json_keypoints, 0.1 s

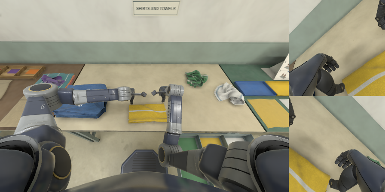R 515 -130 917, -4 0 -100, 99 10 -4, 47, tips 15 16 124, 21 78 125, 4 78 125, -13 78 122, -27 80 109. L 501 89 915, -3 0 -100, -100 1 3, 47, tips 15 -16 124, 21 -78 125, 4 -78 125, -12 -79 122, -28 -80 110. Base. Head 0 54. Camera 107 1 1513, 58 0 -81, 0 -100 0
{"right": {"points": [520.3, -130.0, 1037.3, 482.4, -133.4, 918.8, 548.6, -126.8, 916.1], "thumb": [14.9, 16.4, 124.1], "index": [21.0, 78.0, 125.2], "middle": [3.9, 78.0, 125.5], "ring": [-12.5, 78.1, 121.6], "little": [-27.2, 80.2, 109.5]}, "left": {"points": [505.4, 88.3, 1035.4, 467.8, 89.1, 916.6, 534.8, 88.6, 914.3], "thumb": [14.8, -15.6, 123.9], "index": [21.0, -77.8, 125.2], "middle": [4.3, -77.7, 125.2], "ring": [-12.5, -78.6, 121.8], "little": [-28.0, -80.1, 109.6]}, "base": [0.0, 0.0, 0.000], "head": [0.000, 0.950]}

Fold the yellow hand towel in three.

{"right": {"points": [516.5, -129.6, 1036.3, 482.1, -132.5, 917.5, 542.3, -126.8, 915.3], "thumb": [14.9, 21.9, 124.1], "index": [21.0, 73.5, 125.1], "middle": [3.9, 72.5, 125.5], "ring": [-12.5, 73.1, 121.6], "little": [-27.1, 76.3, 109.4]}, "left": {"points": [502.0, 87.3, 1034.2, 467.4, 88.0, 915.3, 528.4, 87.6, 913.2], "thumb": [14.8, -21.1, 123.9], "index": [21.0, -73.3, 125.2], "middle": [4.3, -72.7, 125.2], "ring": [-12.5, -73.6, 121.8], "little": [-28.0, -77.1, 109.7]}, "base": [-0.1, 0.0, 0.000], "head": [0.002, 0.950]}
